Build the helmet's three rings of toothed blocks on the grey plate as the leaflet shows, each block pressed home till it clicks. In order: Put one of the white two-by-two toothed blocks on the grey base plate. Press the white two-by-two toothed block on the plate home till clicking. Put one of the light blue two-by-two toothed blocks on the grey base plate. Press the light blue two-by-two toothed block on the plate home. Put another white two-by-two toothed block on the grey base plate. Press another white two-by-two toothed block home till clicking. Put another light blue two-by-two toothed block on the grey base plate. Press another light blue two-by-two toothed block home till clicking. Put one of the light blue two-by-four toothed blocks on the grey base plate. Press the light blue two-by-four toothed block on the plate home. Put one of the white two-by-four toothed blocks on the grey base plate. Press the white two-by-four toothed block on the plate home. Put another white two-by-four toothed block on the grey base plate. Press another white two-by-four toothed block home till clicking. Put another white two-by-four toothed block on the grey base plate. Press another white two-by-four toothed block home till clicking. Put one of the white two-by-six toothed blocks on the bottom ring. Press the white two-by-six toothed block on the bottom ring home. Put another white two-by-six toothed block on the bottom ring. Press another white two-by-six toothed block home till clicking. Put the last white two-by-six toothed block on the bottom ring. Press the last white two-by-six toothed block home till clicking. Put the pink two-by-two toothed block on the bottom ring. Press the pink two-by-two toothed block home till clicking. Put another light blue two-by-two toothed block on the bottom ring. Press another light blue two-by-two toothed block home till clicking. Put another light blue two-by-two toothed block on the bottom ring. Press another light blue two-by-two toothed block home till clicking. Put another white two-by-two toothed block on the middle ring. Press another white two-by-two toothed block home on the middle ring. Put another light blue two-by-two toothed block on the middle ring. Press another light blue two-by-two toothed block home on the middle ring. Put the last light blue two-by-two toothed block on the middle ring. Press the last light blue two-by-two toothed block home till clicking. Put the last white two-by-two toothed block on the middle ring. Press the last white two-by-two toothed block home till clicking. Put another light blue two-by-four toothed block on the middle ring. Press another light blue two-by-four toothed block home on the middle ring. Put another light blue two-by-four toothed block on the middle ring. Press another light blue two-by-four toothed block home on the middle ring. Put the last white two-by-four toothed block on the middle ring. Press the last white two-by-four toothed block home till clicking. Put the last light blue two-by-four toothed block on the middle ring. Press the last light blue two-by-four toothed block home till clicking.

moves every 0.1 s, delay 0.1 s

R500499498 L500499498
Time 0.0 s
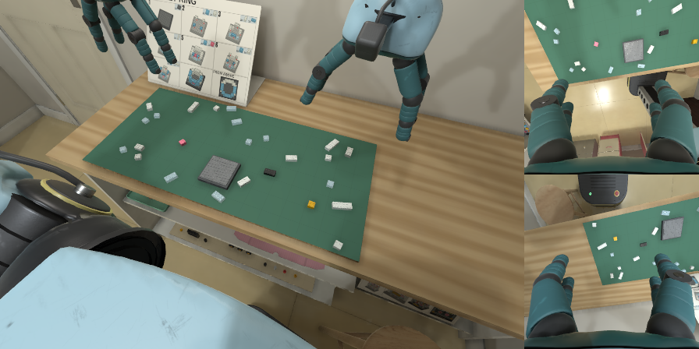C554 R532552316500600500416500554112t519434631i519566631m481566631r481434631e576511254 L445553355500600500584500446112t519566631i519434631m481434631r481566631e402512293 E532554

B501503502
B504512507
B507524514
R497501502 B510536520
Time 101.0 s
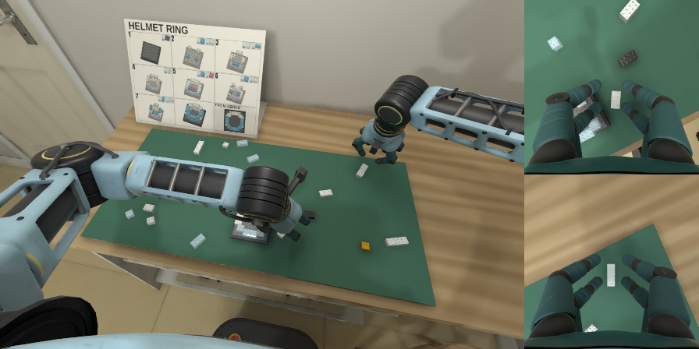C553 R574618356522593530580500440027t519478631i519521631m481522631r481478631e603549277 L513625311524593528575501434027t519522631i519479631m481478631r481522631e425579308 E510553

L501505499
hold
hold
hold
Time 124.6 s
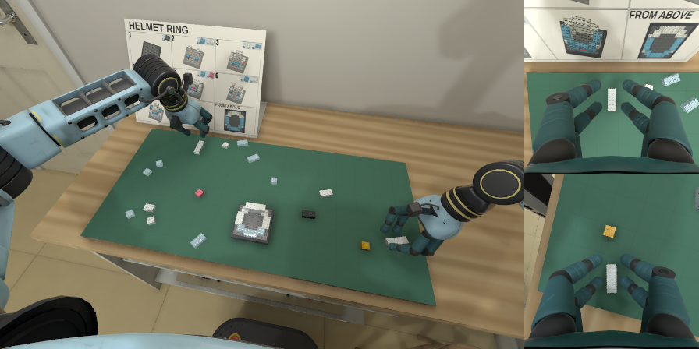C553 R574629301463593496490501599021t519481631i519518631m481519631r481481631e625557236 L453618380508593537598500480027t519522631i519479631m481478631r481522631e400566300 E510553

R499504499501500500500t500504500i500495500m500495500r500505500
Rt500504500i500495500m500495500
Rt500504500i500495500m500495500r500499500
Rt500504500i500495500m500500499r500499500
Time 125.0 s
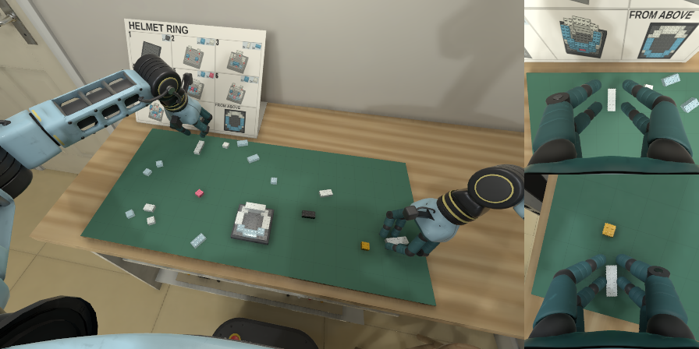C553 R574631301463593496490500599011t519486631i519513631m481515631r481485631e625557236 L453618380508593537598500480027t519522631i519479631m481478631r481522631e400566300 E510553

Rt500504501i500495500m500500499
Rt500504501i500495500
Rt500505500i500495500
Rt500502499i500498499m500499500r500501500
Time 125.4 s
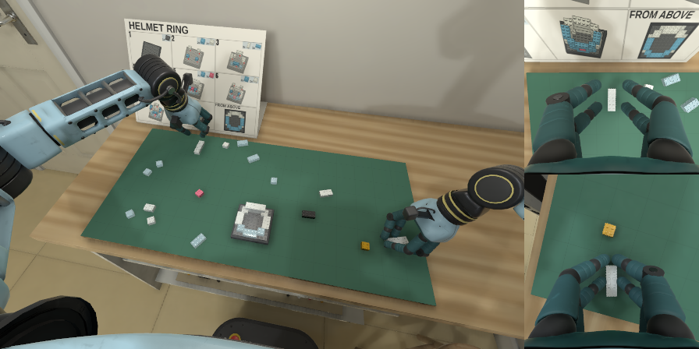C553 R574631301463593496490500599000t519491632i519507631m481515631r481485631e625557236 L453618380508593537598500480027t519522631i519479631m481478631r481522631e400566300 E510553

R500500499t500504498i500495497m500494498r500506498
Rt500502498i500496497m500495498r500505498
Ri500496498m500495499r500505499
Rt500502499m500496499r500504499
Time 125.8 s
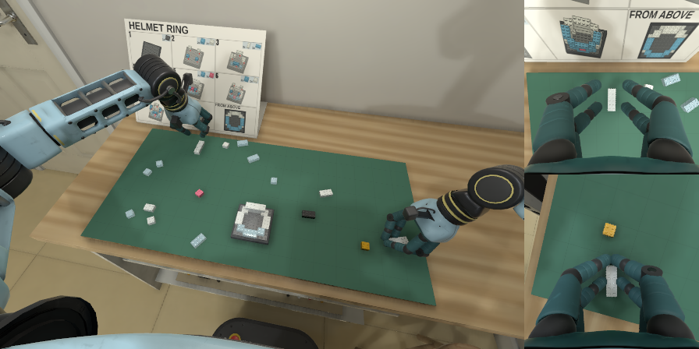C553 R574631300463593496490500599000t519493631i519506630m481514630r481485631e625557236 L453618380508593537598500480027t519522631i519479631m481478631r481522631e400566300 E510553

R500498499
R500495499
R498489499500499500500
R495483499500498500500
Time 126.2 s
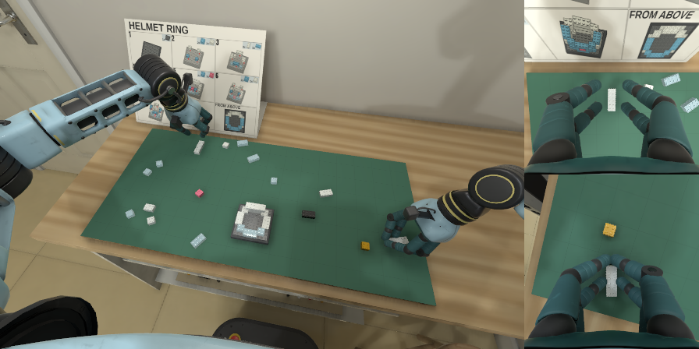C553 R574631300463593496490500599000t519493631i519506630m481514631r481485631e625557236 L453618380508593537598500480027t519522631i519479631m481478631r481522631e400566300 E510553

R485478500500493500500
R470475502500485500500
R452475504500476500500e490496542
R437477505500469500500
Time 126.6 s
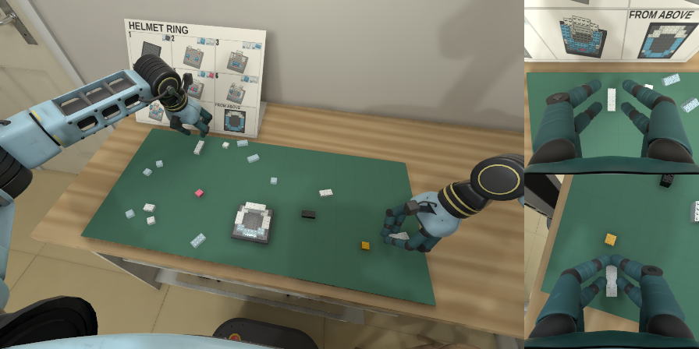C553 R570624301463593494483500598000t519493631i519506630m481514631r481485631e625556238 L453618380508593537598500480027t519522631i519479631m481478631r481522631e400566300 E510553

R428480505500465500500
R424483505500463500500
R422487505500462501500
R422490506500461501500e442502571
